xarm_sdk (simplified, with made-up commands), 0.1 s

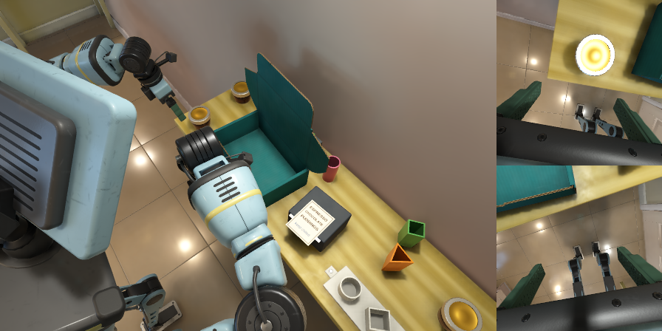R 432 -2 153, 0 0 -100, 0 -100 0, 110. L 479 391 111, 20 -8 -98, 5 -99 10, 110. Base. Camera 357 -354 814, 24 50 -83, 85 -52 -7
right.set_servo_cartesian([432.1, -2.3, 152.7, 180.0, -0.1, 0.0])
right.set_gripper_position(850)
left.set_servo_cartesian([478.6, 390.8, 111.0, 174.3, -11.4, 4.3])
left.set_gripper_position(850)
base.move(0.0, 0.0, 0.0)

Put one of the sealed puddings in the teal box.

right.set_servo_cartesian([432.0, -2.5, 151.5, 180.0, 0.0, 0.0])
left.set_servo_cartesian([484.1, 381.0, 116.4, 176.4, -12.4, 2.0])
base.move(-0.1, -0.1, 0.0)
